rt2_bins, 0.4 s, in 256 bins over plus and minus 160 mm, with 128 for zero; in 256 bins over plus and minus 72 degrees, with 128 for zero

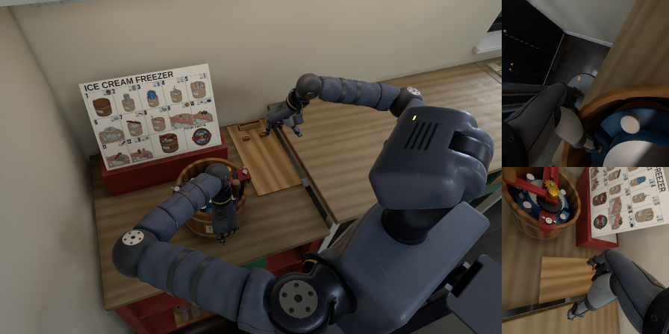R 526 -197 283, -13 -27 -95, 77 57 -27, 68, tips 15 -10 124, 15 102 125, 6 44 74, -10 40 66, -21 39 60. L 432 114 129, 16 -35 -92, 73 -58 35, 70, tips 15 11 123, 15 -104 124, 6 -44 74, -9 -40 66, -21 -39 60. Base. Camera 24 408 1063, 45 -43 -78, -63 -78 6

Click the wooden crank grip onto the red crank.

0 128 128 128 128 128 128 74 128 128 128 128 128 128 128 128 128 128 128 128 128 128 128 128 128 130 128 128 128 82 127 128 128 128 128 128 128 128 128 128 128 128 128 128 128 128 128 128
